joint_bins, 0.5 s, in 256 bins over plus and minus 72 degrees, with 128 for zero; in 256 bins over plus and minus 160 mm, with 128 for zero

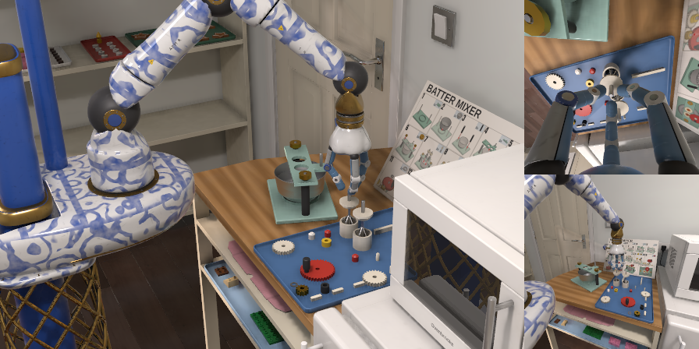R joints 13 40 -17 92 13 50 10, 517 -220 930, 0 -1 -100, 70 -71 1, 20, tips 0 -18 147, 16 9 147, -16 9 146. Torso joints 565. Base. Camera -266 -1564 1753, 35 82 -45, 91 -41 -4

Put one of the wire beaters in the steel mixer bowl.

129 131 129 128 129 124 127 35 128 128 128 128 128 128 128 128 128 128 128 128 128
